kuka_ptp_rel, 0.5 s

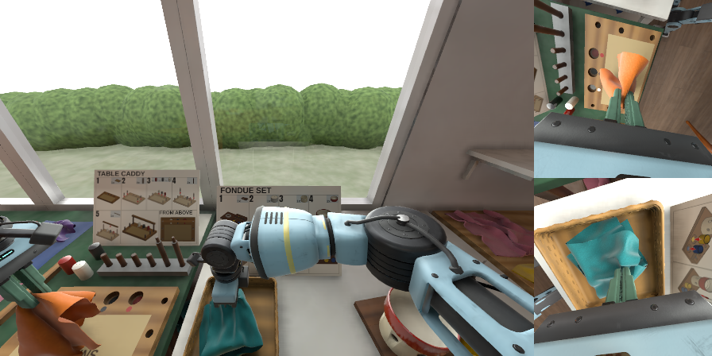R joints 111 -3 -102 81 88 -78 -6, 450 89 78, 1 0 -100, 100 0 1, 2. L joints 125 84 -87 123 99 -102 -52, 369 410 245, -1 0 -100, -100 3 1, 9. Torso joints 430. Base. Head 0 29. Camera 192 0 577, 88 0 -48, 0 -100 0

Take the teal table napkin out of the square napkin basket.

R: PTP_REL {A1 5.26, A2 2.87, A3 4.38, A4 5.42, A5 4.03, A6 -4.73, A7 1.79}
R: GRIP(0.0)
L: PTP_REL {A1 -0.08, A2 -0.03, A3 -0.06, A4 0.02, A5 -0.05, A6 0.06, A7 0.03}
L: GRIP(4.6)
